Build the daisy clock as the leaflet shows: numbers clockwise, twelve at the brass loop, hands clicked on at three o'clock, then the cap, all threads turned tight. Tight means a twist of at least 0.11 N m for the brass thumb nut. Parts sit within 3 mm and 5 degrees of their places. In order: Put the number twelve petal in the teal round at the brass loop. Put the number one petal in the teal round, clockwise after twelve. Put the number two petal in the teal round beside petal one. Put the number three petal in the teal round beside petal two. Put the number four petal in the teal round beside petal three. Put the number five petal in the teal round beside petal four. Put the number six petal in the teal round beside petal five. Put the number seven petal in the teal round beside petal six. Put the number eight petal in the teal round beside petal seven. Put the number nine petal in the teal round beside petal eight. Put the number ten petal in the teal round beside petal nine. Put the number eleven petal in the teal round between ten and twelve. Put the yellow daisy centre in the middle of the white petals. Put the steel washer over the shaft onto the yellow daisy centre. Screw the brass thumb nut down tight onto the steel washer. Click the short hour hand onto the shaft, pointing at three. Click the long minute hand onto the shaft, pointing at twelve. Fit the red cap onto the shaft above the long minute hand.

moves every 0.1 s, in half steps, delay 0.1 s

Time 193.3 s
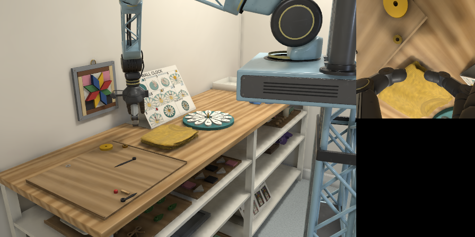C518 R447620596500600503490497599033t500471658i530624657m500527660r470624657e474461525

R382502438500494500500
R393526456
R416554476500496502500e473574485
R451566491e478572500
R479552498
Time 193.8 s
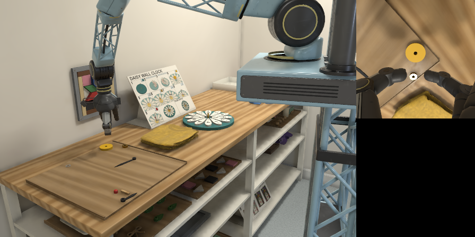C518 R418627581501600503485497599033t500471658i530624657m500527660r470624657e465477512

R498530498
hold
hold
R503500504
Rm500501500
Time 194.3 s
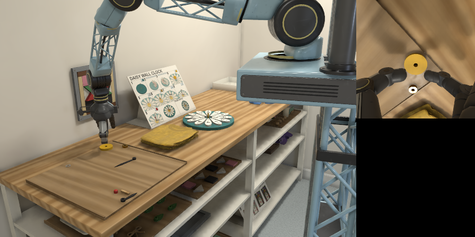C518 R417632581500600503485497599033t500471658i530624657m500527660r470624657e465480513

R500504502t500496500m500504500
R498512502t500493500m500508500
R498518502t500489505m500510505
R500520502m500508505
R500520502
